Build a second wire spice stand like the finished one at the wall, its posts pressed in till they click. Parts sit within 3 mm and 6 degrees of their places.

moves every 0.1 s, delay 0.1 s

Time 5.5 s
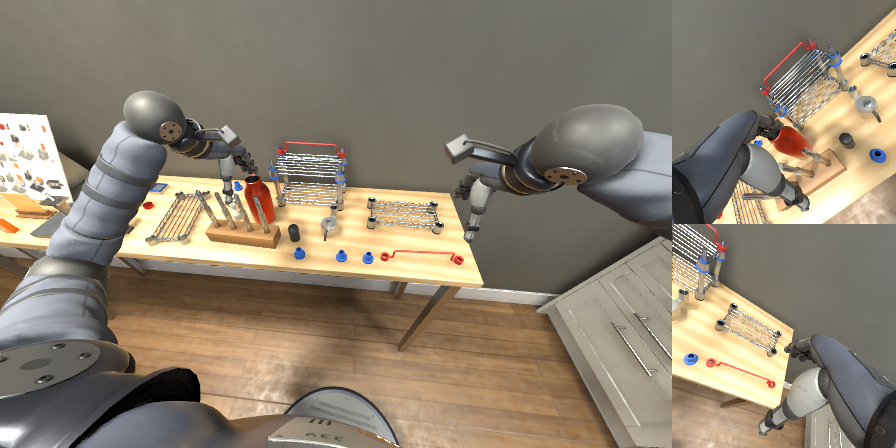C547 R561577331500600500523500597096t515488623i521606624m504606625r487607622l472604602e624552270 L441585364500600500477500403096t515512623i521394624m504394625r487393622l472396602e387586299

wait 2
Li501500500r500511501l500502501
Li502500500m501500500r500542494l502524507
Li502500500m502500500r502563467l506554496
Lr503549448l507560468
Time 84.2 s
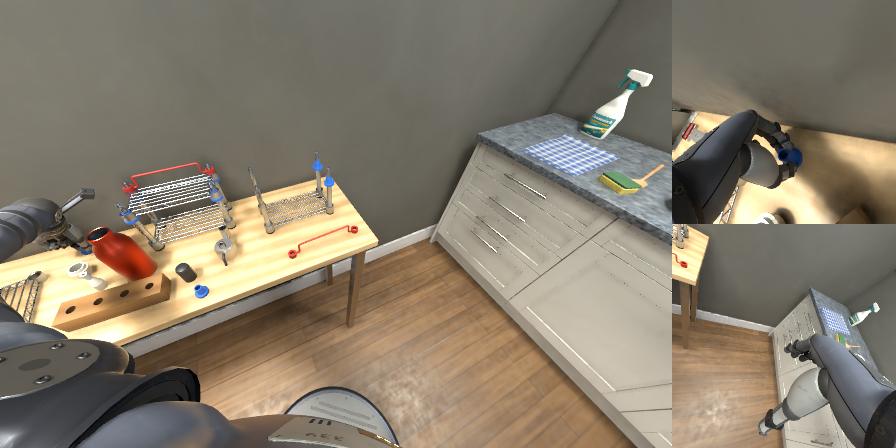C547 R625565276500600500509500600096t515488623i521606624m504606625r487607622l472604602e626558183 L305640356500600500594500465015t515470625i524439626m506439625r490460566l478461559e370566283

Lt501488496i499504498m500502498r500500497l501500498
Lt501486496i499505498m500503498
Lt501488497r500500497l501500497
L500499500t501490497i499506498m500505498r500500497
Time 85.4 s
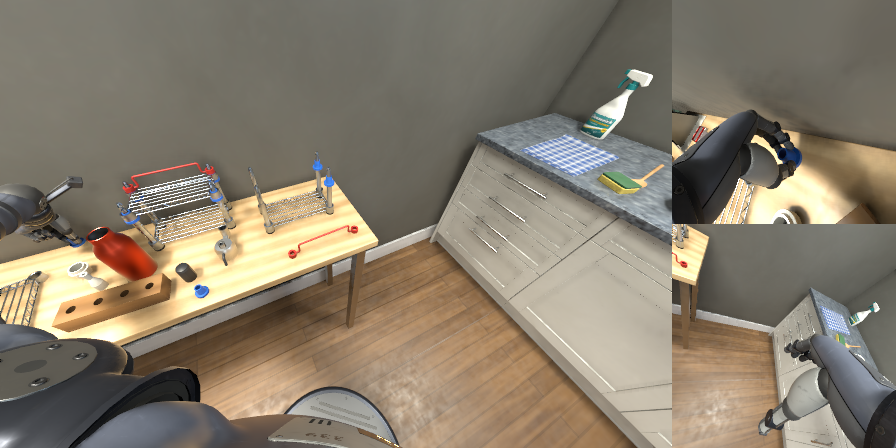C547 R625565276500600500509500600096t515488623i521606624m504606625r487607622l472604602e626558183 L304630356499600500594501465013t515467624i524440625m505440625r490459557l478460552e368561280

Lt501488496r499499499l500499499
hold
L501499500
L505495500r500498499
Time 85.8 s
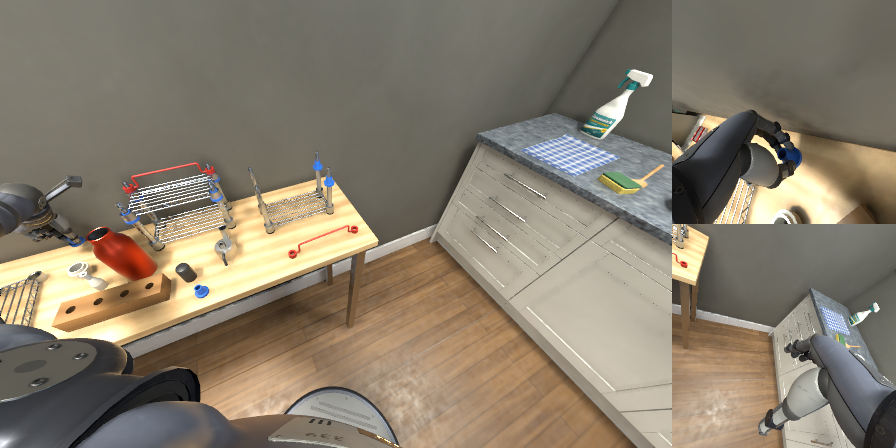C547 R625565276500600500509500600096t515488623i521606624m504606625r487607622l472604602e626558183 L305630356500600500594500465013t515467624i524440625m505439625r490458556l478459551e368561280

L510489500500501500500
L517481501500502500500
L524474501500502500500
L531466502500503500500
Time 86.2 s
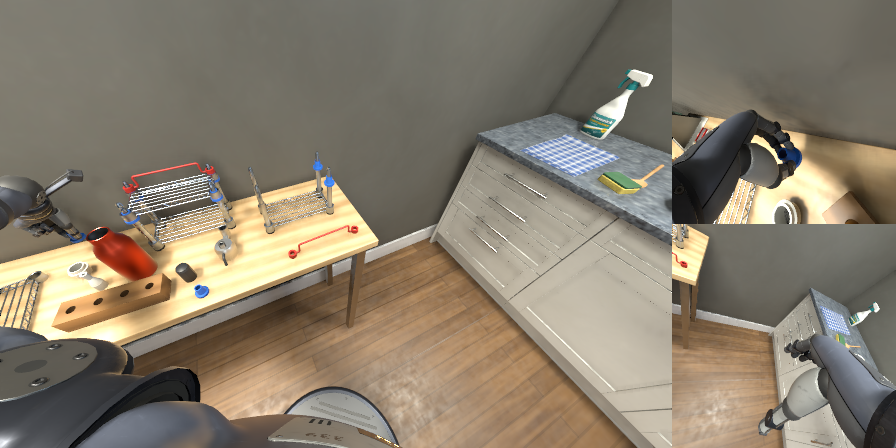C547 R625565276500600500509500600096t515488623i521606624m504606625r487607622l472604602e626558183 L310624357499600500593501463013t515467624i524440625m505439625r490457556l478458551e367557277

L537460503500504500500
L540457504500504499500e496487483
L542455504500504499500
L544455504500504500500
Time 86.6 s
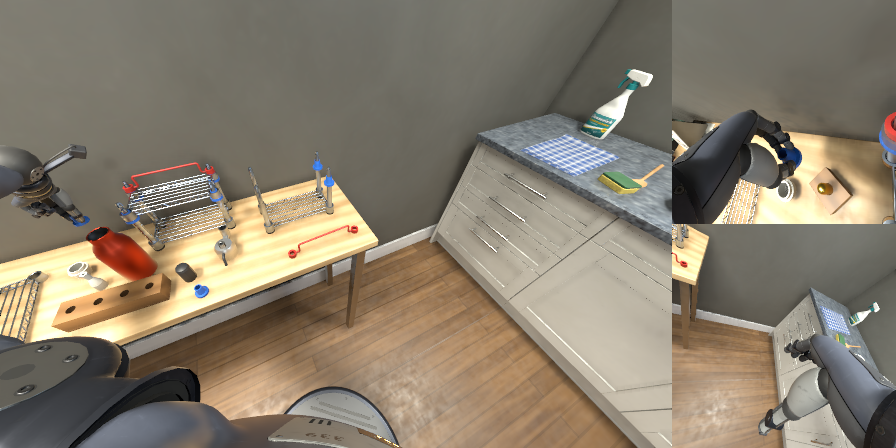C547 R625565276500600500509500600096t515488623i521606624m504606625r487607622l472604602e626558184 L326606358499600501591501458013t515467624i524440625m505439625r490457556l478458551e365548269

L545456505500505500500
L547460509500507499500
L550465513499509499500
L553475520499512499500
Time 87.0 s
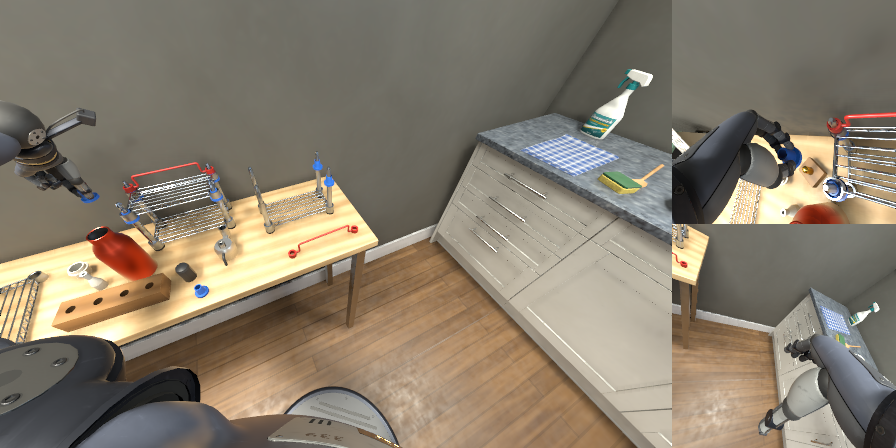C547 R625565276500600500509500600096t515488623i521606624m504606625r487607622l472604602e626558184 L346587361499600501587501450013t515467624i524440625m505439625r490457556l478458551e365547267

L554485526500514500500
L555492528500514500500
L556495528500512499500
L557497527500510499500e516518538
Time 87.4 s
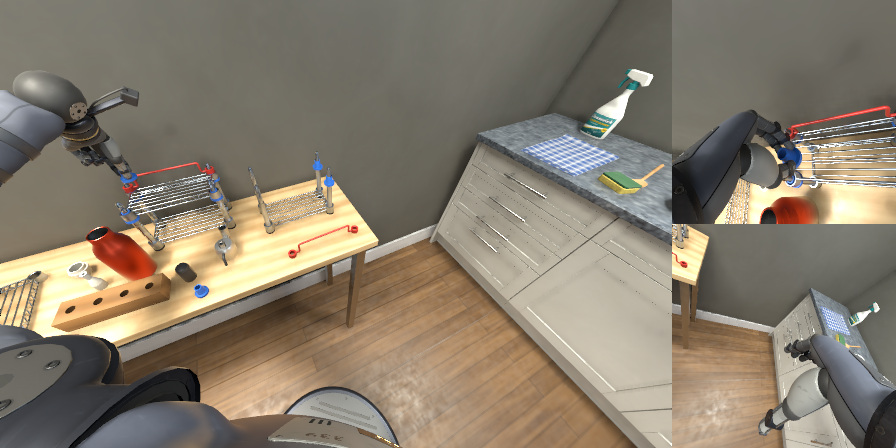C547 R625565276500600500509500600096t515488623i521606624m504606625r487607622l472604602e626558184 L370581372499600501575501434013t515467624i524440625m505439625r490457556l478458551e367554278

L557499526500509500500
L557499526501509500500
L557500526500508500500
L557501525500507500500
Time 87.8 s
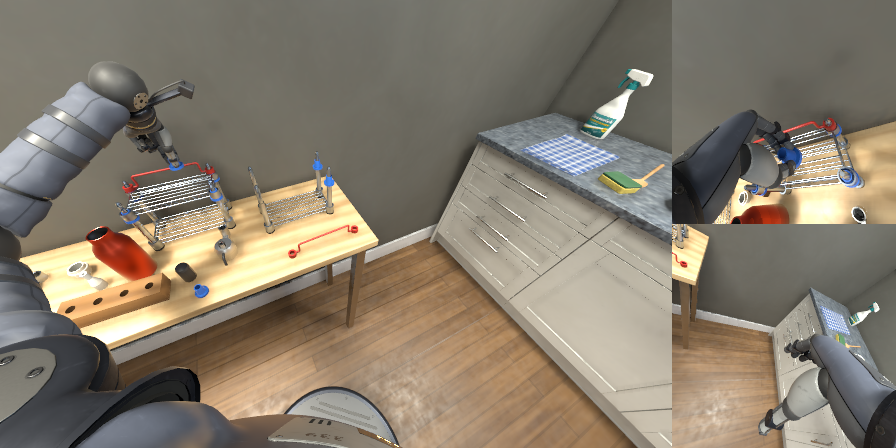C547 R625565276500600500509500600096t515488623i521606624m504606625r487607622l472604602e626558184 L395580384500600501565501424013t515467624i524440625m505439625r490457556l478458551e376561295

L557502525500507500500
L554503524501507500500m501506497
L550504522501506500500
L541506518500505500500
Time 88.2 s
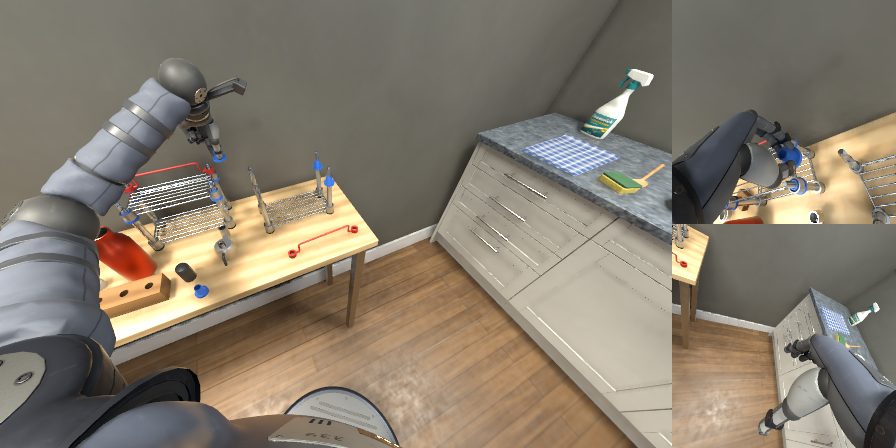C547 R625565276500600500509500600096t515488623i521606624m504606625r487607622l472604602e626558183 L420581395500600501557501418013t515467624i524440625m506439625r490457556l478458551e390566311

L532507514500504499500e520501515
L521509509
L511509504501501500500
L504506501
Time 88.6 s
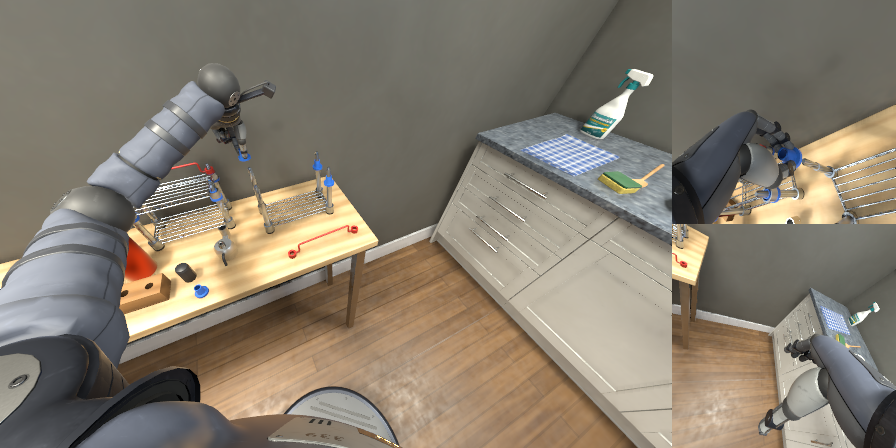C547 R625565276500600500509500600096t515488623i521606624m504606625r487607622l472604602e626558183 L432585400500600501553501415013t515467624i524440625m507439625r490457556l478458551e399567318

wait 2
L500500500
L500501500
L500506500
L499511499
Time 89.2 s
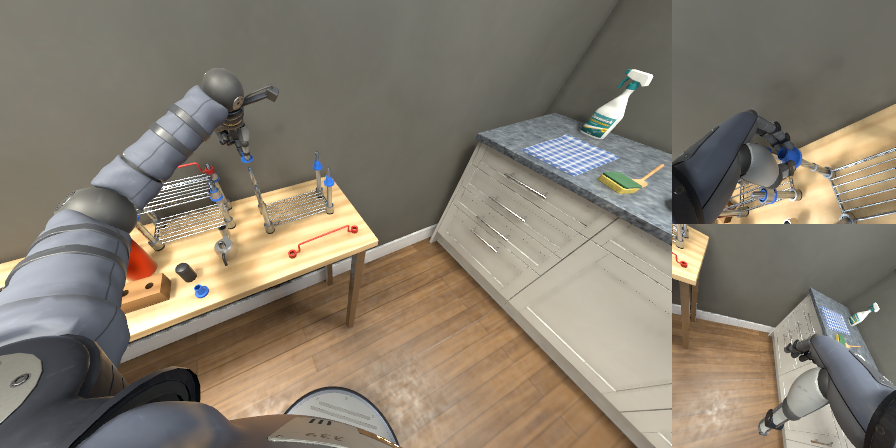C547 R625565276500600500509500600096t515488623i521606624m504606625r487607622l472604602e626558183 L433586400500600502553502415013t515467624i524440625m507439625r490457556l478458551e400568319

L499512499
L499510499
L500510500
L500511500
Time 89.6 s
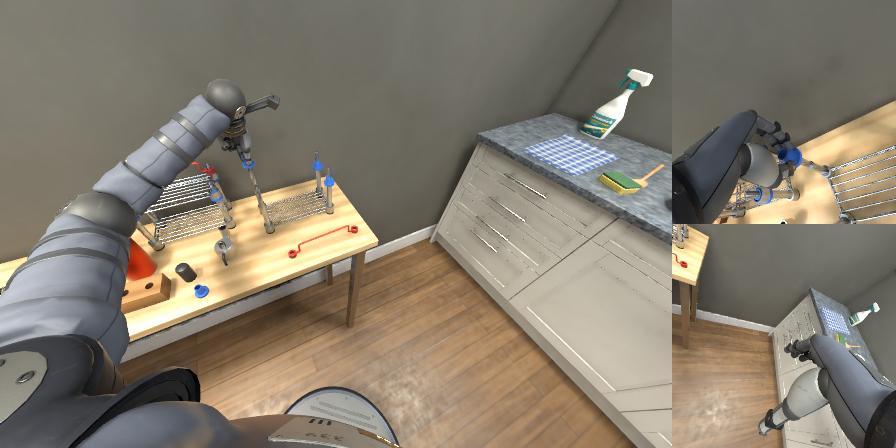C547 R625565276500600500509500600096t515488623i521606624m504606625r487607622l472604602e626558183 L433591400500600502553502415013t515467624i524440625m507439625r490457556l478458551e399570318

L500515500
L500519500
L500521500
L500521500
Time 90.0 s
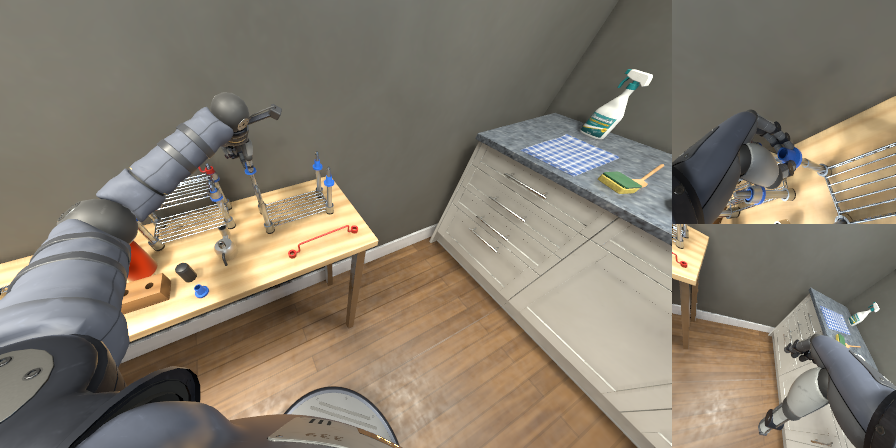C547 R625565276500600500509500600096t515488623i521606624m504606625r487607622l472604602e626558184 L433597400500600502553502415013t515467624i524440625m507439625r490457556l478458551e398573316

L500517500
L500514499
L500511499
L500509500t501491498i499505499m499505498
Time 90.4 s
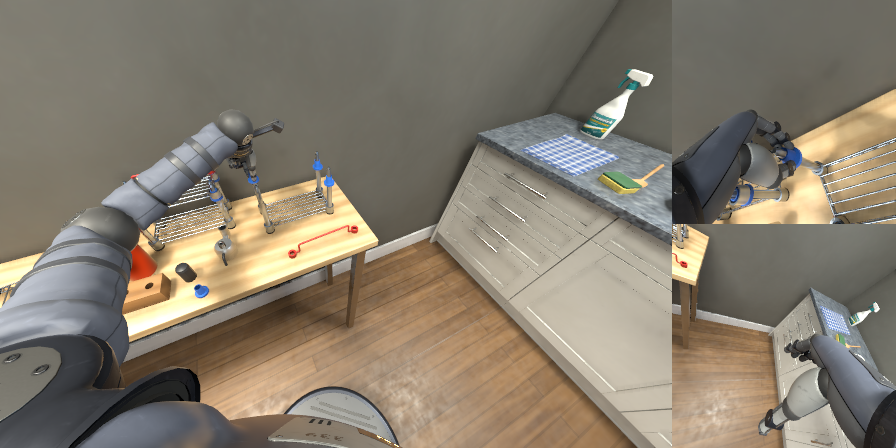C547 R625565276500600500509500600096t515488623i521606624m504606625r487607622l472604602e626558183 L433605400500600502553502415013t515467624i524440625m507439625r490457556l478458551e398576315

Lt500497499i499502499m500502499
Lt500501500i500499500m500499500
Lt500502500i500498500m501498500
Lt500503500i500497500m500497500
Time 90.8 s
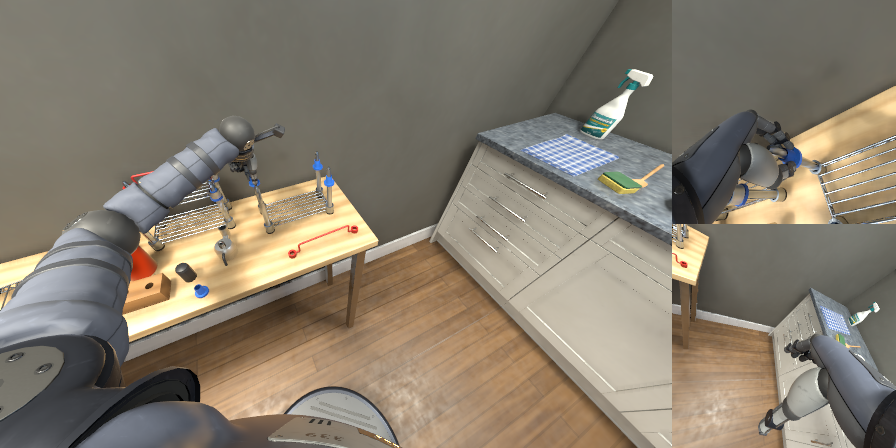C547 R625565276500600500509500600096t515488623i521606624m504606625r487607622l472604602e626558183 L433608400500600502553502415015t515469624i524439625m507439625r490457556l478458551e398577315

Lt500504500i500496500m500496500
Lt500505500i500494500m500494500r500502503l500501504
Li500495500m500495500r500501503l500501503
Lr500502506l501502506
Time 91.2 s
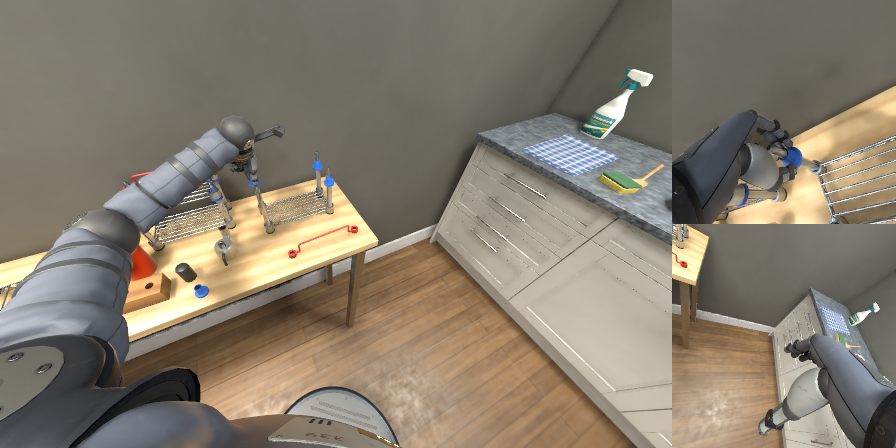C547 R625565276500600500509500600096t515488623i521606624m504606625r487607622l472604602e626558184 L433608400500600502553502415024t514473624i524434625m507434625r490457557l478459552e398577315

Lt501501500r500501503l501500503
L500494500l500500503
L500485500r500500502l500500502e500492503
L500475500t500501500r500500503e500487504
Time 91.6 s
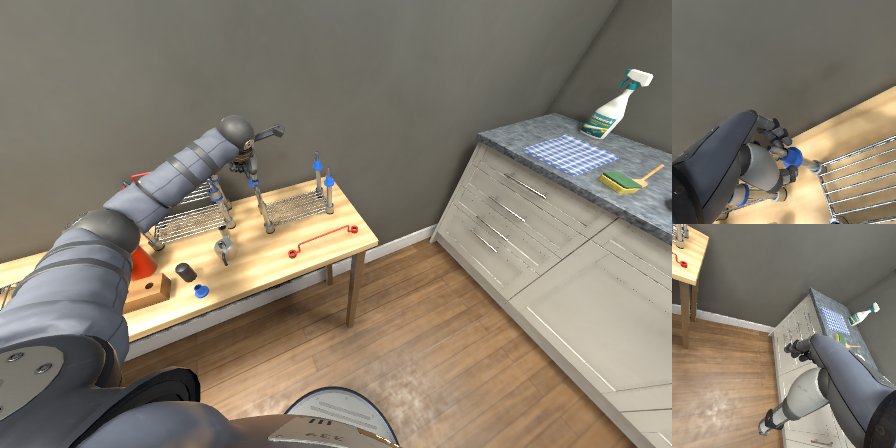C547 R625565276500600500509500600096t515488623i521606624m504606625r487607622l472604602e626558183 L433607400500600502553502415029t515475624i524431625m507431625r490459561l478460557e398577315

L500468500r500500502
L500469499500503500500r500500502l501500501
L500473499500506500500
L499477498500511500500
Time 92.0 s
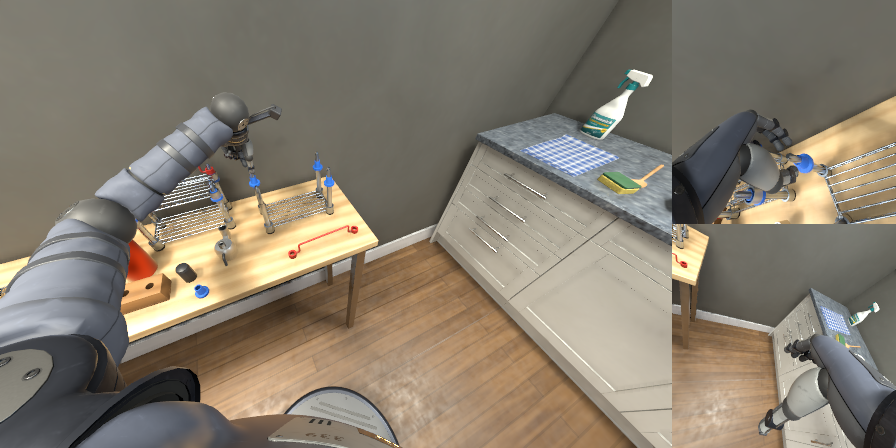C547 R625565276500600500509500600096t515488623i521606624m504606625r487607622l472604602e626558183 L433595400500600502552502414030t515476624i524431625m507431625r490459564l478460559e398572317

L499478496500518500500r500501501
L496478490500521500500
L493479481500522500500
L489480469499522500500
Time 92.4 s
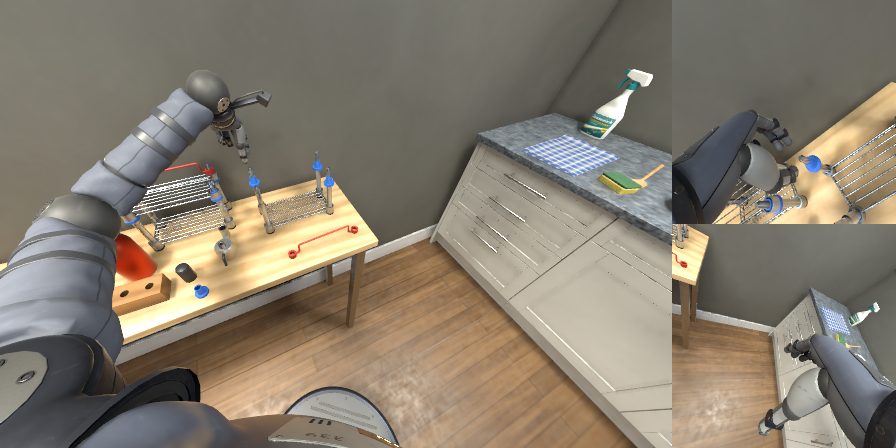C547 R625565276500600500509500600096t515488623i521606624m504606625r487607622l472604602e626558183 L432585398500600502530502405030t515476624i524431625m507431625r490460566l479460559e393568314

L484481458499522500500
L481486450499522500500
L479493446499522500500
L480503447499522500500
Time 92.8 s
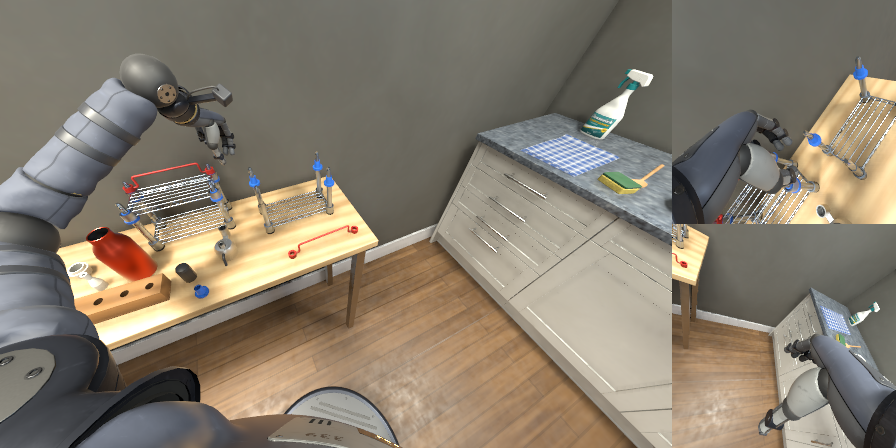C547 R625565276500600500509500600096t515488623i521606624m504606625r487607622l472604602e626558183 L426577381500600501497501400030t515476624i524431625m507431625r490460566l479460559e379564299

L483513451499523500500
L486522455499523499500e477460435
L487529458499522499500e487461441
L487534460499522499500
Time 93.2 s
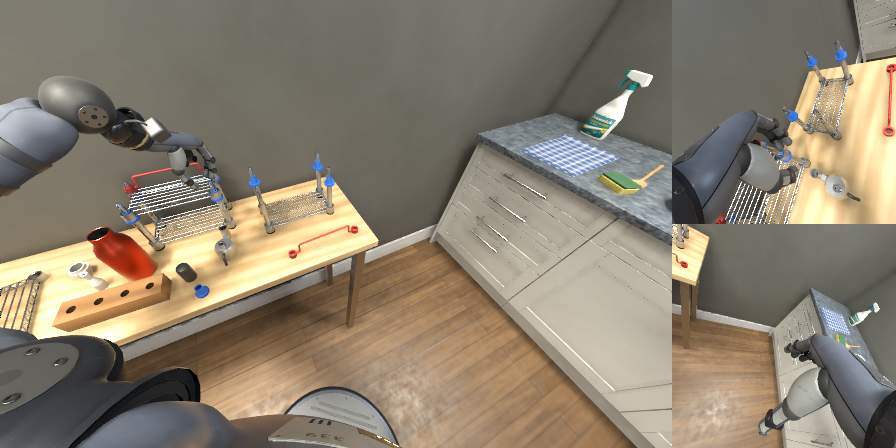C547 R625565276500600500509500600096t515488623i521606624m504606625r487607622l472604602e626558184 L419581360499600501463501407030t515476624i524431625m507431625r490460566l479460559e366550272

L488537461499522499500
L488541462499522500500l500501500
L488542464499522500500
L489543465499522500500
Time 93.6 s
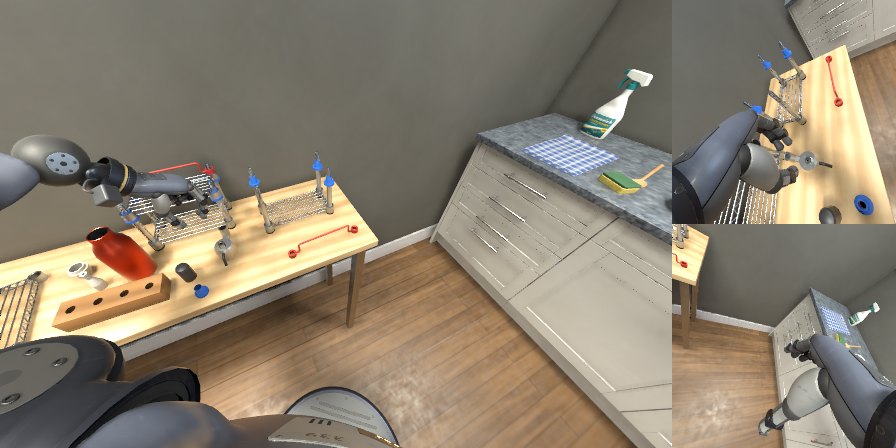C547 R625565276500600500509500600096t515488623i521606624m504606625r487607622l472604602e626558184 L413597342500600500435500424030t515476624i524431625m507431625r490460566l479461559e364538253

L490544465500522500500
L491541469500520500500
L492536475500516500500
L494529482500512501500
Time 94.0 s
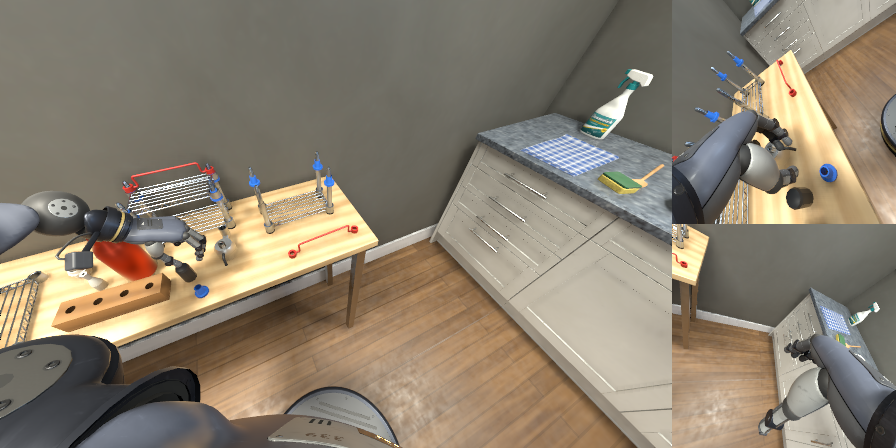C547 R625565276500600500509500600096t515488623i521606624m504606625r487607622l472604602e626558184 L409616327500600500415500448030t515476624i524431625m507431625r490460566l479461559e364539247

L497521489500507501500
L499513495500504500500
hold
hold
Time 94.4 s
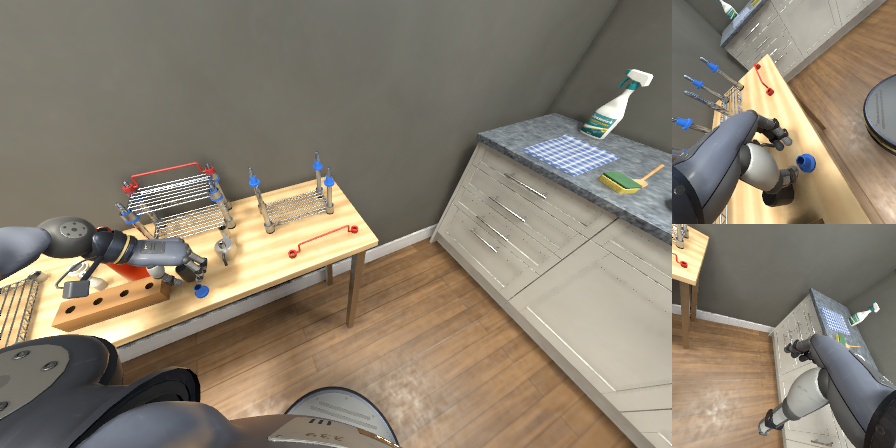C547 R625565276500600500509500600096t515488623i521606624m504606625r487607622l472604602e626558183 L407626322500600500409500459030t515476624i524431625m507431625r490460566l479461559e364540248

L500500500
L501505500
L502510501
L501517502
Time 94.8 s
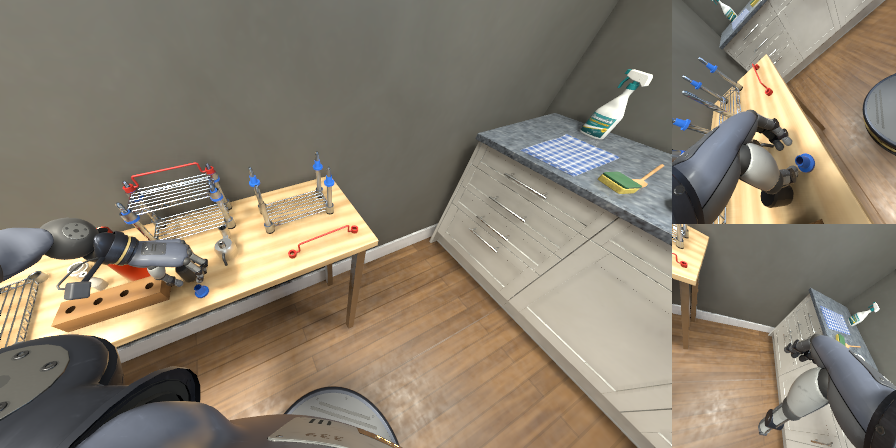C547 R625565276500600500509500600096t515488623i521606624m504606625r487607622l472604602e626558184 L408627322500600500409500459030t515476624i524431625m507431625r490460566l479461559e364541249

L500521501
L500520500
L500516499t500497500i500504500m500504500
L500513500t500496500i500505500
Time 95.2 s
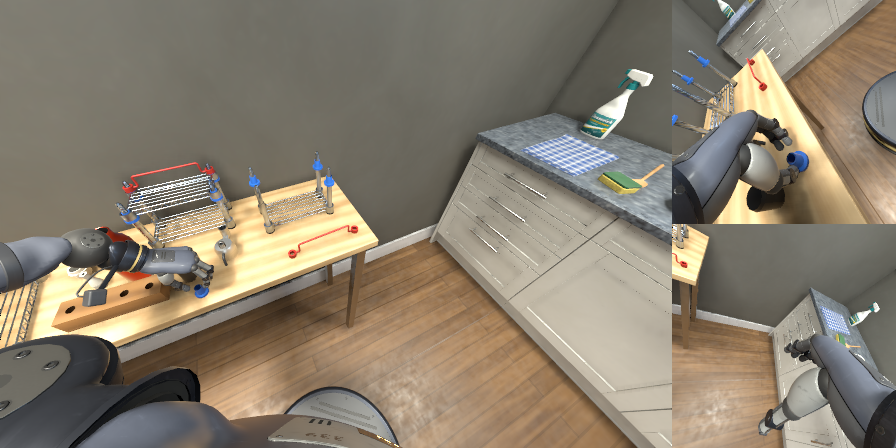C547 R625565276500600500509500600096t515488623i521606624m504606625r487607622l472604602e626558183 L408635322500600500409500459030t515476624i524431625m507431625r490460566l479461559e364543253

L500510500t500496500i500505500m500504500
L500506500t500496500i500505500m500504500
L500502500t500497500i500505500m500504500
Lt500497500i500505500m500505500
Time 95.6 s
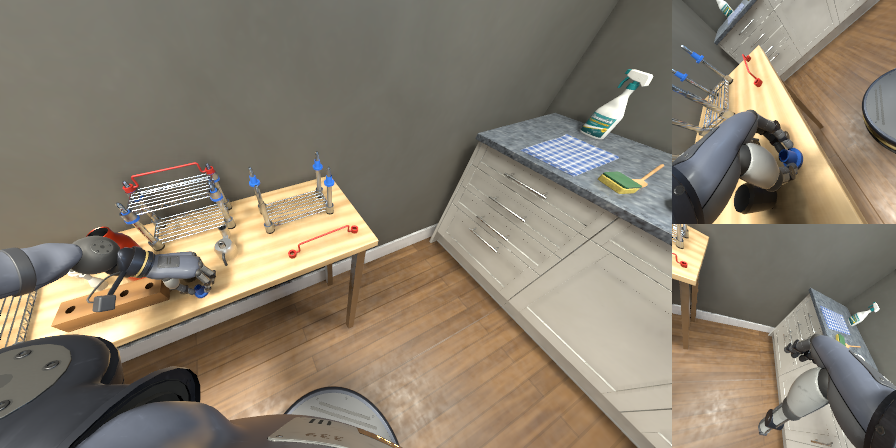C547 R625565276500600500509500600096t515488623i521606624m504606625r487607622l472604602e626558183 L408639322500600500409500459020t515471624i524437625m507436625r490460566l479461559e363545255

Lt500497500i500505500m500505500
Lt500501500i499500500m500505500
Lt500498499i499502499m499501499
Lt501491498i499504499m499502499r500500499l500499499
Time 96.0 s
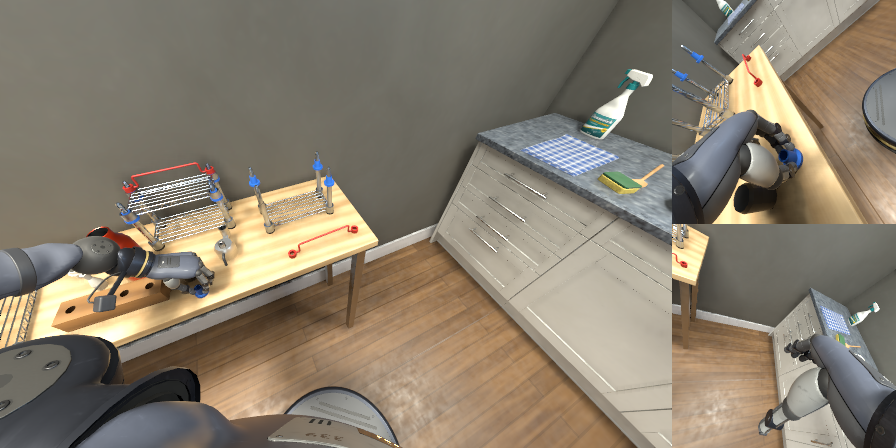C547 R625565276500600500509500600096t515488623i521606624m504606625r487607622l472604602e626558184 L408639322500600500409500459015t515471625i524441626m507441626r490460566l479461559e363545255

Lt501488497i499506498m500502498r500500497l501500497
Ll501499497
L500499500i499507498m500504498r500500497
L500496500t501490497r500500497l501500498
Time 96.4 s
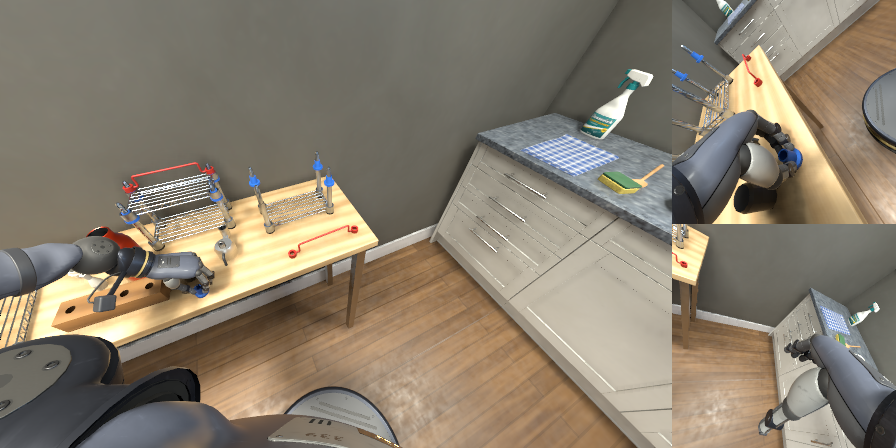C547 R625565276500600500509500600096t515488623i521606624m504606625r487607622l472604602e626558184 L408639322500600500409500459013t515469624i524441625m507440625r490460563l479461557e363545255

L500491500l500500498
L500484500m500505499r500500497l500500498
L500480500t501489497l500500498
L500482500r500499497l500499498
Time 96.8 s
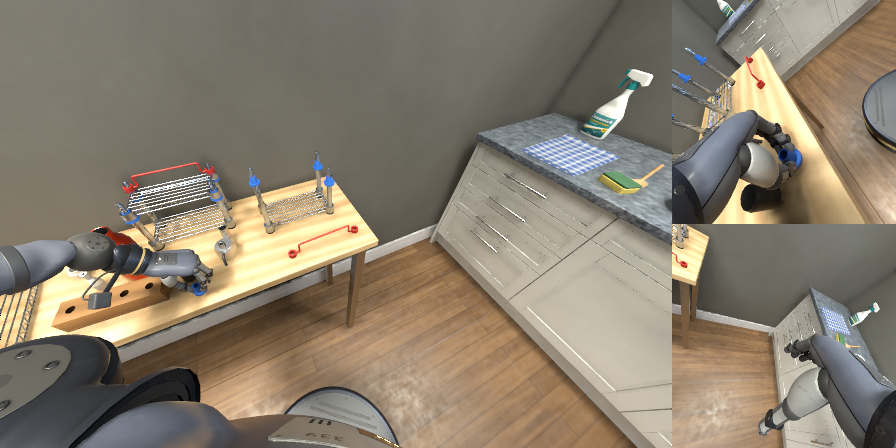C547 R625565276500600500509500600096t515488623i521606624m504606625r487607622l472604602e626558183 L408635322500600500409500459013t515469624i524442626m506441625r490460560l479460554e364543253

L500486500l500499498
L500493500499500500500t502488497i498507497m499505497
L500498500r500499499l500499499
Ll500499499
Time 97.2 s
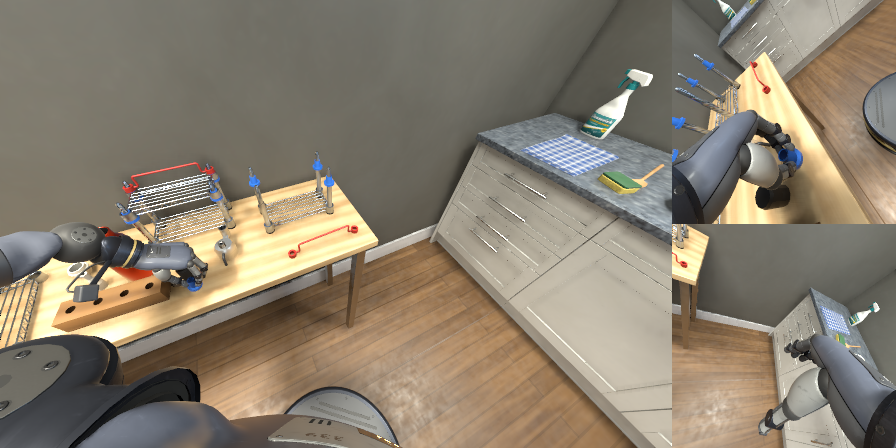C547 R625565276500600500509500600096t515488623i521606624m504606625r487607622l472604602e626558184 L408629322500600500409500459012t515469624i524442626m507441625r490459557l478459552e364541250

Lt502487496r499499499
L500499500i499508498r499499499
L502495503500499500500t501486496m500505498r500499499
L505491508500497500500i498508497r500498499
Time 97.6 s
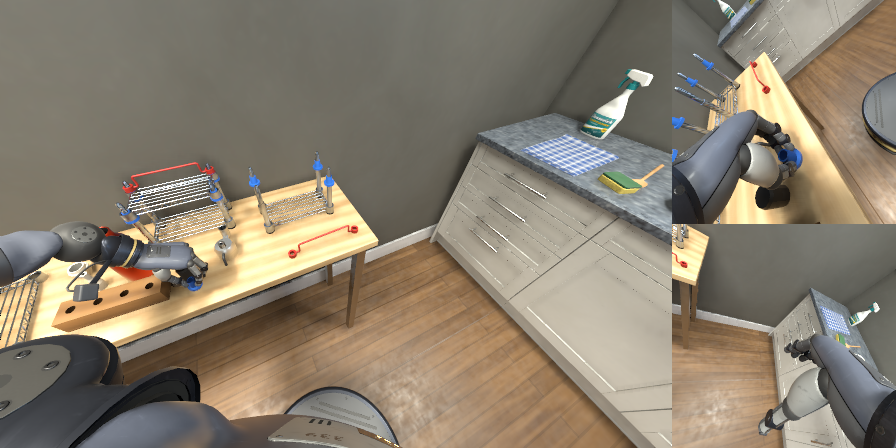C547 R625565276500600500509500600096t515488623i521606624m504606625r487607622l472604602e626558184 L408629322500600500409499459012t515468624i524442625m506441625r490458556l478458551e364541250

L509485513500495500500i498508497
L512479518500494500500
L515472523500493499500
L518466527500492499500
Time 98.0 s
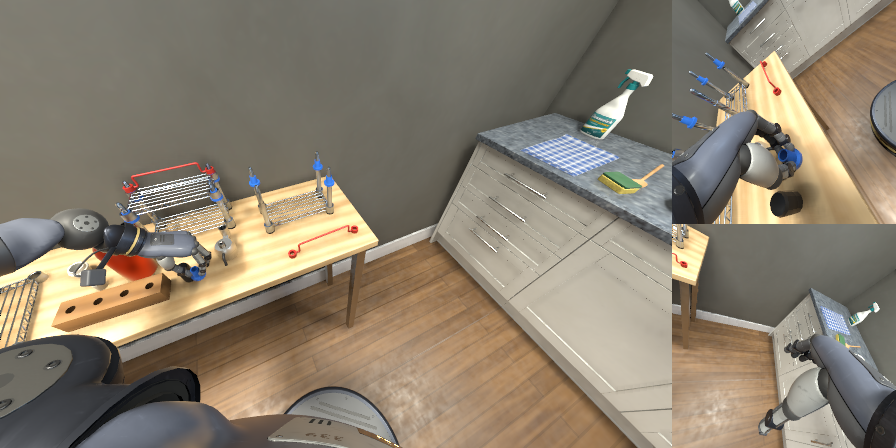C547 R625565276500600500509500600096t515488623i521606624m504606625r487607622l472604602e626558184 L411623328500600500412500453012t515468624i524442625m506441625r490457556l478458551e364541252

L520462531500490500500
L522461533499489500500
L522465533499491499500
L520469532500493499500
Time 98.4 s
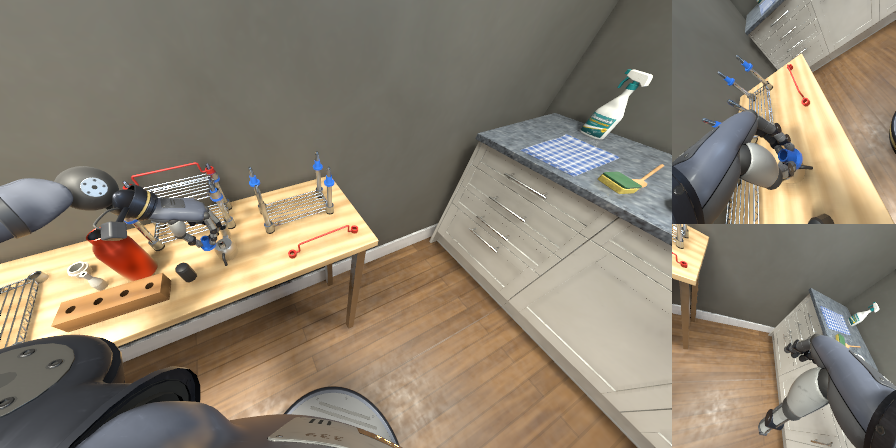C547 R625565276500600500509500600096t515488623i521606624m504606625r487607622l472604602e626558184 L420607341500600499419500441012t515468624i524442625m506441625r490457556l478458551e364544260

L519473532500495500500
L519476532500495500500
L522476535500493499500
L524475538501490499500
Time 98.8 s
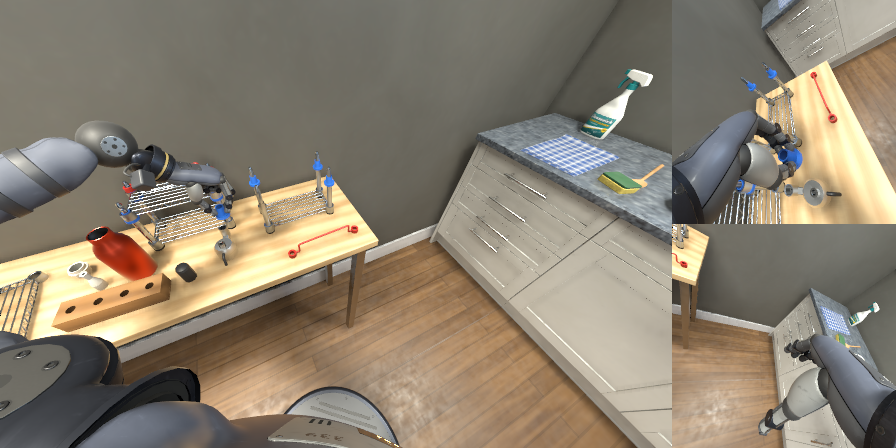C547 R625565276500600500509500600096t515488623i521606624m504606625r487607622l472604602e626558184 L429595355501600498425500434012t514468624i524442625m506441625r490457556l478458551e366553275

L523477536500489500500e519514542
L520481532500489500500e520508537
L517488527501491500500e518505530
L513495521501493500500e514504521
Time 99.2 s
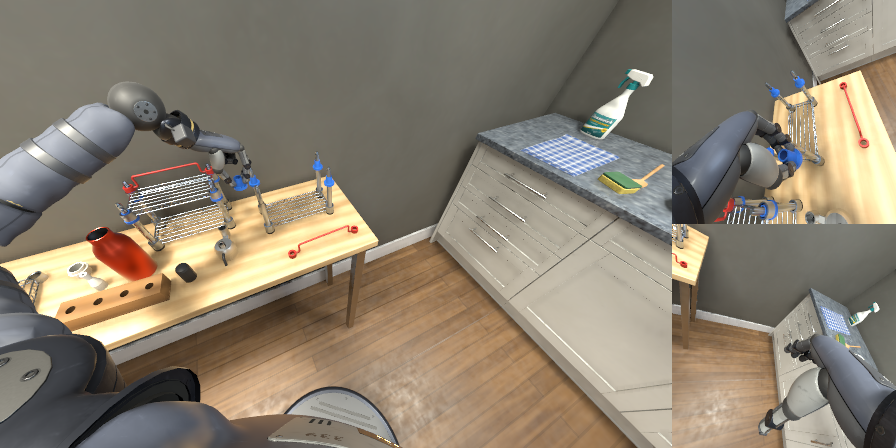C547 R625565276500600500509500600096t515488623i521606624m504606625r487607622l472604602e626558183 L438585370503600498436500423012t514468624i524442625m506441625r490457556l478458551e374560293

L508501514500495500500
L505506507t503486496i498509497
L502506502
L500502500501500500500
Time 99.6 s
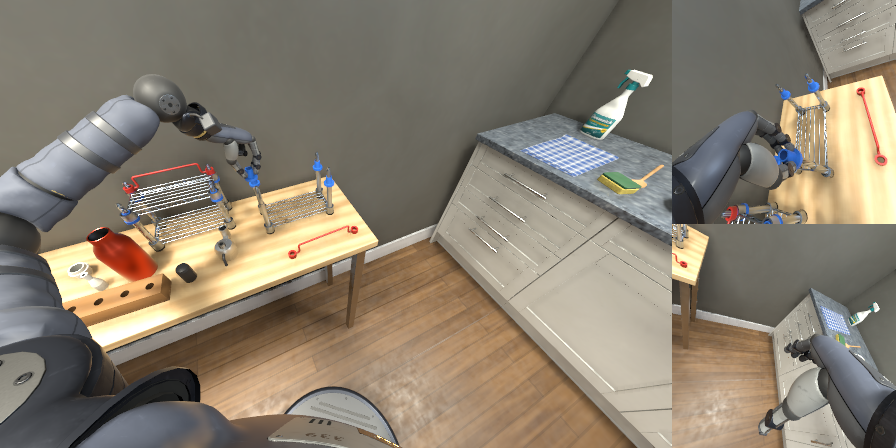C547 R625565276500600500509500600096t515488623i521606624m504606625r487607622l472604602e626558183 L443585377503600498442500419012t515468624i524442626m506441625r490457556l478458551e379562300

hold
hold
L500506501
L500511502499500499500
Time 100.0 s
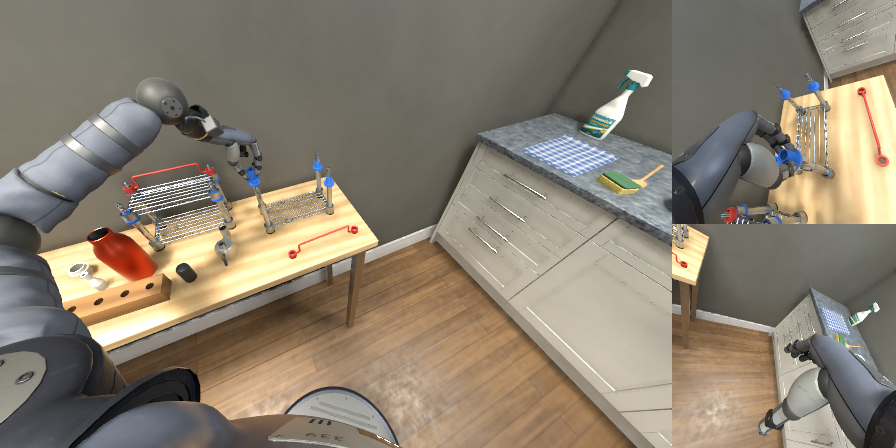C547 R625565276500600500509500600096t515488623i521606624m504606625r487607622l472604602e626558183 L443586377503600499442501419012t515468624i524442626m506441625r490457556l478458551e379562299

L500512502
L501511501499500499500
L501511500
L500511499
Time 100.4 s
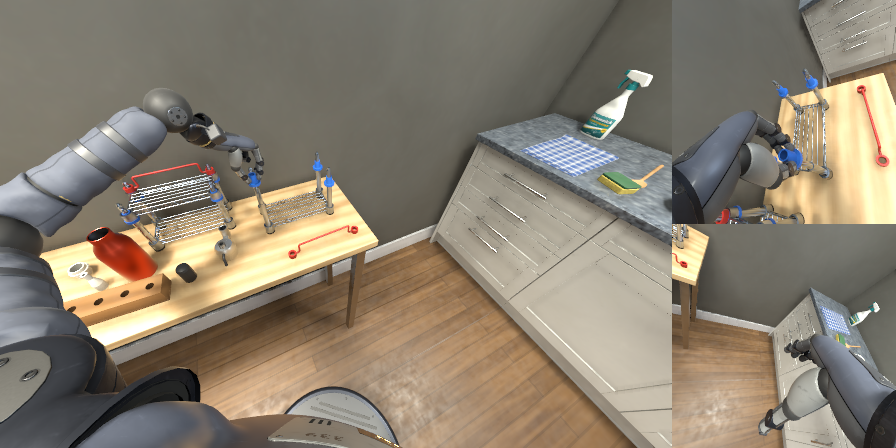C547 R625565276500600500509500600096t515488623i521606624m504606625r487607622l472604602e626558183 L443591378504600498442501419012t515468624i524442626m506441625r490457556l478458551e379563299

L500514499
L500519500
L500521500
L499521500
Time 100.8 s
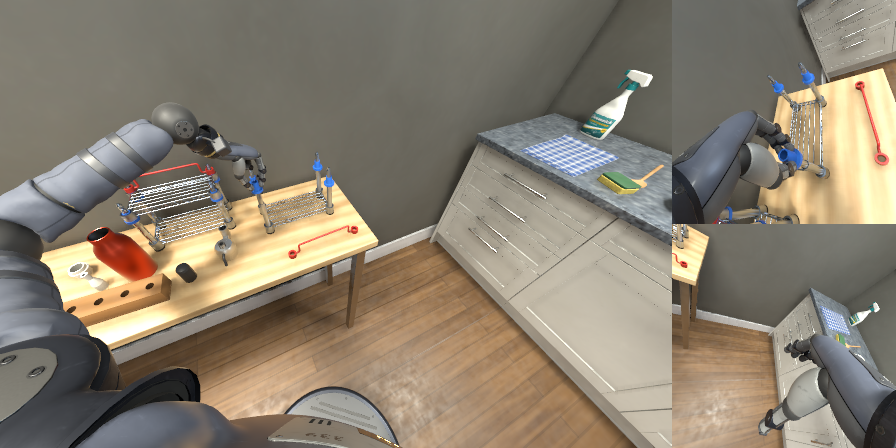C547 R625565276500600500509500600096t515488623i521606624m504606625r487607622l472604602e626558183 L443597378504600498442501419012t515468624i524442626m506441625r490457556l478458551e378565298

L499518500
L500515500
L500512500
L500509500t501490497i499507497m500504499
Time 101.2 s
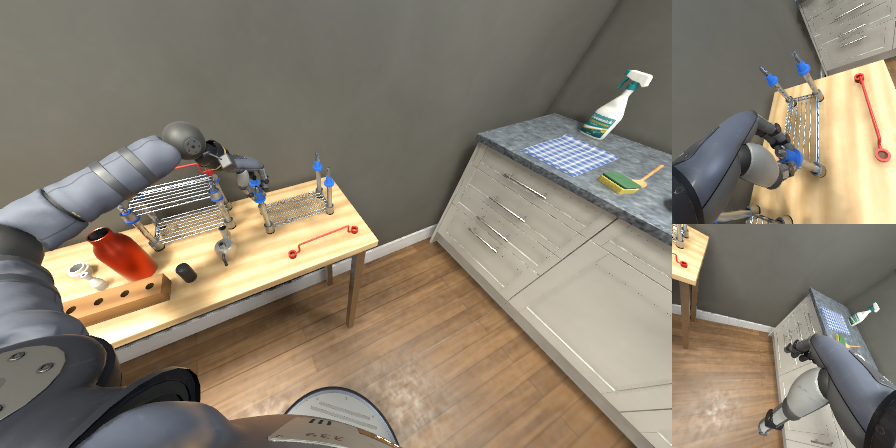C547 R625565276500600500509500600096t515488623i521606624m504606625r487607622l472604602e626558183 L443605378504600498442501419012t515468624i524442626m506441625r490457556l478458551e378566297

Lt500497499i500502499m500501499
Lt500501500i500499500m500499500
Lt500502500i499498500m500498500
Lt500503500i499497500m500497500
